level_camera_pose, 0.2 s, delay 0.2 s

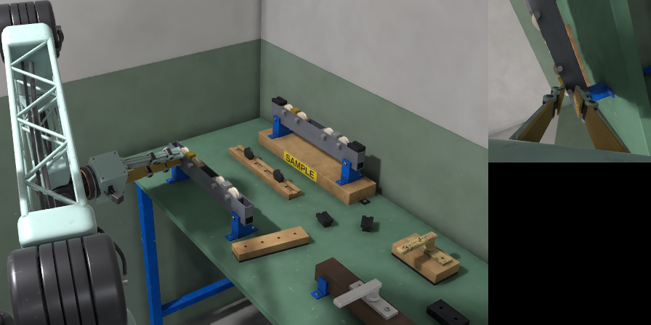R -200 892 1560, 82 3 57, -30 87 40, 26. Base. Camera 991, 0 50 86, 100 0 0
R450723640582503557470587540026 B500500500

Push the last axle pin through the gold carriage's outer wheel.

R447723638582503557470587540026
